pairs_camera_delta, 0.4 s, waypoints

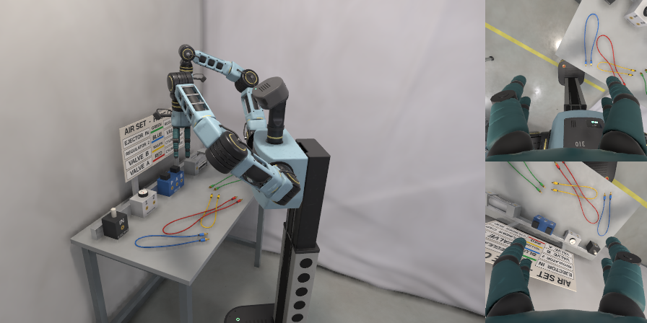R -267 -279 1529, -10 90 43, 10 44 -89, 112, tips 19 -66 131, 19 66 131, -19 66 131, -19 -66 131. L -208 -51 1136, -4 91 42, -13 -42 90, 112, tips 19 66 131, 19 -66 131, -19 -66 131, -19 66 131. Base. Camera 971, 4 -91 -42

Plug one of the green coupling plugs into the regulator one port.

R: position x=+12 y=-1 z=+177 rotation rx=+4.2 ry=-0.5 rz=+3.2 index index_x=+0 index_y=+0 index_z=+0 middle middle_x=+0 middle_y=+0 middle_z=+0 ring ring_x=+0 ring_y=+0 ring_z=+0 | L: position x=+0 y=+0 z=+1 rotation rx=+0.0 ry=+0.0 rz=+0.1 | base forward=+0 left=+0 turn_left=+0.0
